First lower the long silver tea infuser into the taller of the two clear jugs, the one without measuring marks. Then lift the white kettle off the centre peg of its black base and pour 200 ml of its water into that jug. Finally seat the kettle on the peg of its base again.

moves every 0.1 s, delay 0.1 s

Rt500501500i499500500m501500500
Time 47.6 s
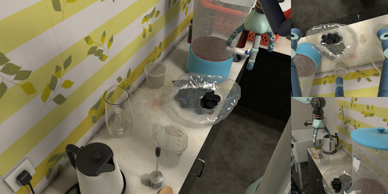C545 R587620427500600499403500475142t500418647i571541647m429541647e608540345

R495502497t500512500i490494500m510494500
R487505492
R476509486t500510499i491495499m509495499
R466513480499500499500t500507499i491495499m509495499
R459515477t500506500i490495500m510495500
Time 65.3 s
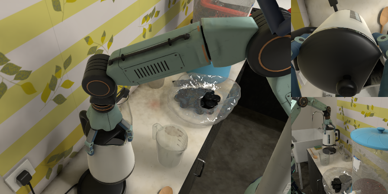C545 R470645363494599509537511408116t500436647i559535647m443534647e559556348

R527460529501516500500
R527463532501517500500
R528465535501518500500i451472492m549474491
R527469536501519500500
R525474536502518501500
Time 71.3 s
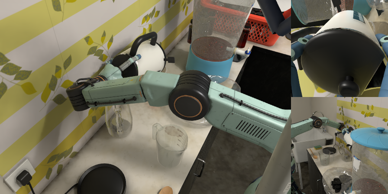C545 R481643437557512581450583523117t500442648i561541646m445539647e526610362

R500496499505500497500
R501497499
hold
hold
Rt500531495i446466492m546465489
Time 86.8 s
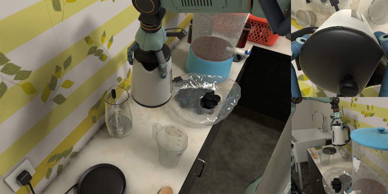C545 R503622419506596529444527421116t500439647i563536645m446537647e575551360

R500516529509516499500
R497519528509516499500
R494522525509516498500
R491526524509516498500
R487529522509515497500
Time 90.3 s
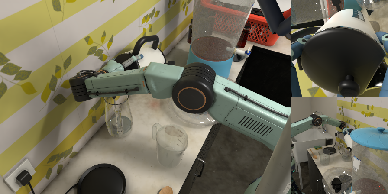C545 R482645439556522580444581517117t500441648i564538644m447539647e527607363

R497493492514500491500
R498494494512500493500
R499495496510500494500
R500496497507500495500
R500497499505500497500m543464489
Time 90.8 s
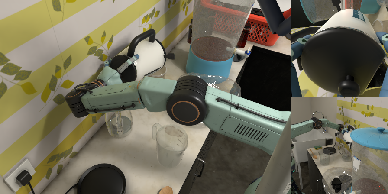C545 R481642436557502582453583531117t500441647i564538644m447539647e524614361

hold
hold
hold
hold
Ri448469493
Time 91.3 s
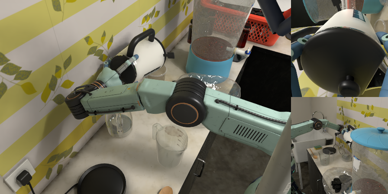C545 R480642436557501582453582532117t500441647i564538644m447539647e524614361

hold
hold
hold
hold
hold
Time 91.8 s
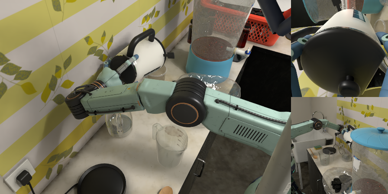C545 R480642436557501582453582532117t500441647i564538644m447539647e524614361

hold
hold
hold
hold
Ri447470493m543463489
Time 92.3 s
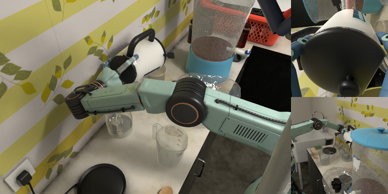C545 R480642436557501582453582532117t500441647i564538644m447539647e524614361

hold
hold
hold
hold
hold
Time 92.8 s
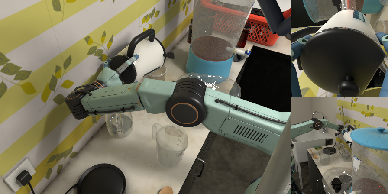C545 R480642436557501582453582532116t500441647i563539644m446539647e524614361

hold
R502499501500500499500
R503500503497500501500
R505501505494500504500
R506503507491500506500
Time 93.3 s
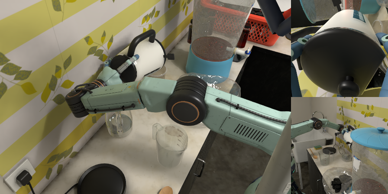C545 R481643437557508582450583527116t500441647i563539644m446538647e526610362

R506505509488500507500i449468493m545465489
R506505509487500508500
R507505508487500508500
R509504507487499508500
R509504507487499508500
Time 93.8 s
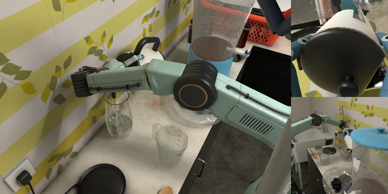C545 R484648442553540575436577504116t500441647i563539644m446538647e531598367

R509504507487500508500
R508505506487500508500
R508505506487499508500
R508503504487499508500
R510499502487499508500
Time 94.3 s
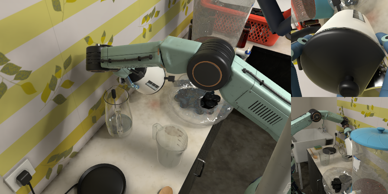C545 R489653445542568560423562483116t500441647i563539644m446538647e540588372

R516486497486498507500
R521472492487496506500i449468493m545466489
R522462486489492505500
R521458480491488503500
R517459477493485502500
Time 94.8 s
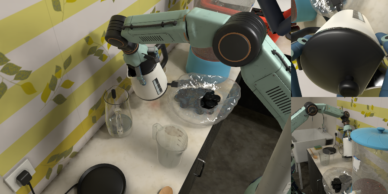C545 R498643441526587542419543461116t500441647i562539644m446538647e557567371

R513463475493484501500
R509466473493484501500
R506469472493484501500
R503472470494484500500i450468493m546468489
R501476468494484499500
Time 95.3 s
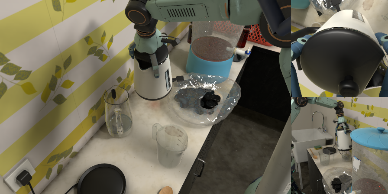C545 R503627427511593535433533433116t500440647i562538645m446537647e572553362

R498480467494483499500
R495484467494484500500
R492487466494484500500
R490490464494483499500
R488495463494483499500
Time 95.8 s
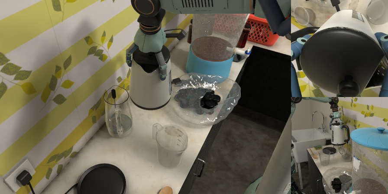C545 R500619409502597525458523412116t500440647i562538645m446537647e577549356

R486499463495483499500
R483503463496483499500
R481506463496483499500
R479511463497483499500
R477515463498483499500
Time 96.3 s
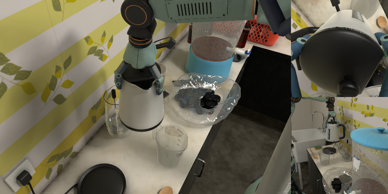C545 R490622388498599515490515402116t500440647i562538645m446537647e574549352

R476520463499483499500i451469493m546470489
R475523465499482500500
R474526467499483501500
R474530469500483501500
R474533472500484501500
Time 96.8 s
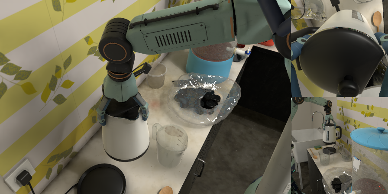C545 R476637369495599511523512404116t500440647i562537645m446537647e562555349

R475534474500485501500
R475536476500485501500
R476537479500486501500
R479536484501487501500
R482532487501489501500
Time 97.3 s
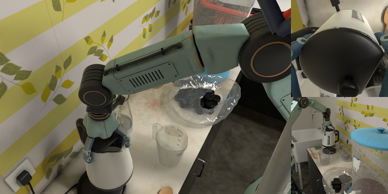C545 R462659356492599509550512414116t500440647i562537645m446537647e547566345

R487523491501492502500t499534496i452468493m547470489
R492513494501495502500
R496503498
hold
hold
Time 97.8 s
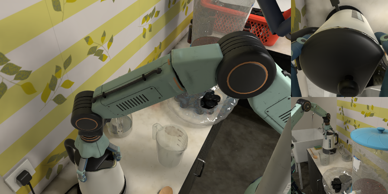C545 R456669352490599509559513420116t500440647i562537645m446537647e542571344

R502496500500500501500
R501496500499500501500
hold
R501496500500500501500
R501496500
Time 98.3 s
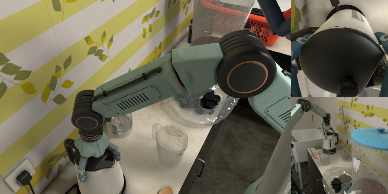C545 R456669352489599508559513420116t500440647i562537645m446537647e543570345

R501497500
R500503501
R499510501
R499512501501500501500
R499510501
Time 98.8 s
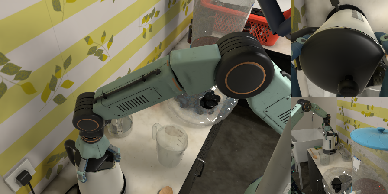C545 R456673353489599508559513420116t500440647i562537645m446537647e541572345

R500506500
R501504500
R501503500
R501502500
R501500499
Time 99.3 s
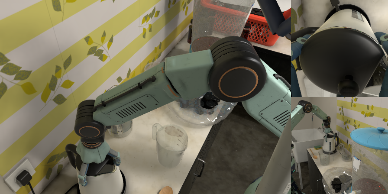C545 R456678353488599508559514420116t500440647i563537645m446537647e539574345

hold
R501500500
hold
R500496500
hold
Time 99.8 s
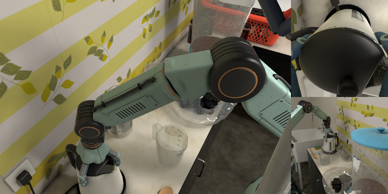C545 R456678353489599508559513420116t500439647i563536645m446537647e539574345

R500497500
Rt499535496i451470493m545470490
R501496500
hold
hold
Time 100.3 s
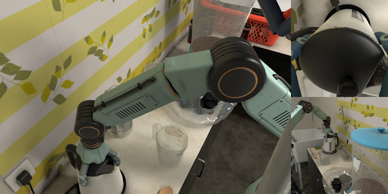C545 R456678353489599508559513420116t500440647i562537645m446537647e540574345

hold
Rt499533497i454471495m544471491
R500500500500500500500t499516500i477485502m522486500
Rt500499500i501500500m499500500
Rt500498500i502501500m498501500
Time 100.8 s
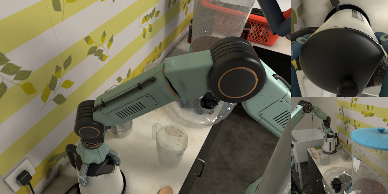C545 R456678353489599508559513420117t500439647i563537645m446537647e539574345

Rt500496500i503502500m497502500
Rt500486500i508504500m490504500
Rt500481500i508504501m485504500
Rt500487500i504502502m488502500
Rt500494499m495499500
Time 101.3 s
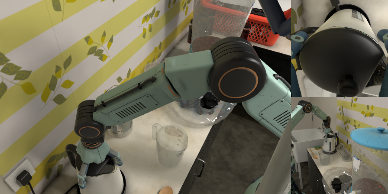C545 R456678353489599508559513420142t500421647i573542645m432543647e539574345

hold
Ri498499501m500499500
hold
hold
R500496500
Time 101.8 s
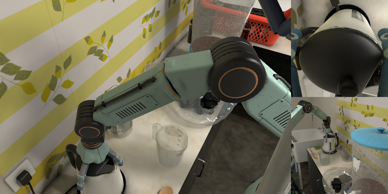C545 R456678353489599508559513420142t500418647i571541647m429541647e539574345

R500489500
R500482500
R501476500
R501468500
R500461500
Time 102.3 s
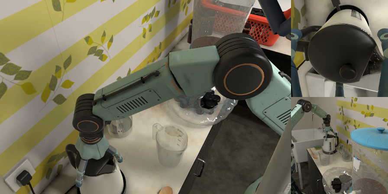C545 R456669353488599508559514420142t500418647i571541647m429541647e543570345

R500456500
R500456500
R500463500
R500474500
R500486500
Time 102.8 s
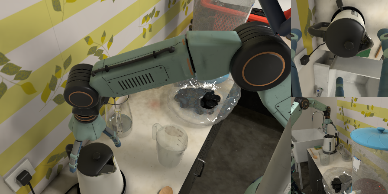C545 R456648353488599508559514420142t500418647i571541647m429541647e548565344

hold
hold
hold
hold
hold
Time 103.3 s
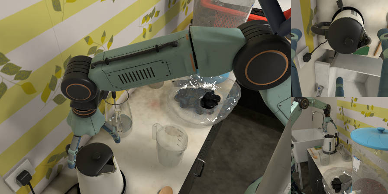C545 R456645353489599508559513420142t500418647i571541647m429541647e548564344

R499501500
hold
hold
hold
hold
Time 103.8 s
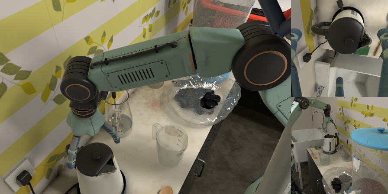C545 R456646353489599508559513420142t500418647i571541647m429541647e548565344

hold
hold
hold
hold
hold
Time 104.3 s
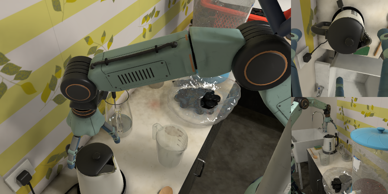C545 R456646353489599508559513420142t500418647i571541647m429541647e548565344

hold
hold
hold
hold
hold
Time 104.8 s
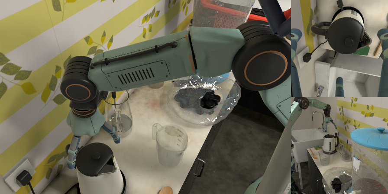C545 R456646353489599508559513420142t500418647i571541647m429541647e548565344

hold
hold
hold
hold
hold
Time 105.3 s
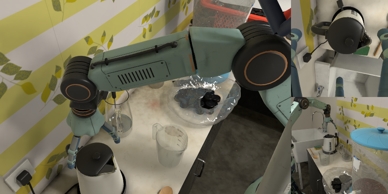C545 R456646353489599508559513420142t500418647i571541647m429541647e548565344

done
